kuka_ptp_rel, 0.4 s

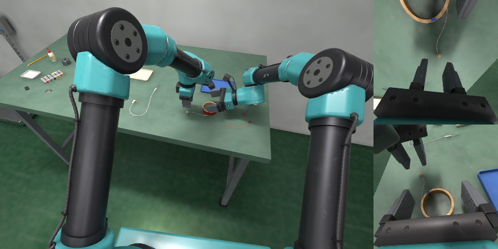R joints -3 53 81 63 54 56, 692 -29 908, 12 91 -39, 99 -13 0, 94. L joints -19 47 95 -26 48 123, 661 79 919, 0 0 -100, -100 9 0, 33. Camera 46 9 1497, 64 8 -77, 12 -99 0

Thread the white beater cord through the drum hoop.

R: PTP_REL {A1 0.53, A2 1.83, A3 -1.19, A4 -1.51, A5 2.03, A6 -0.96}
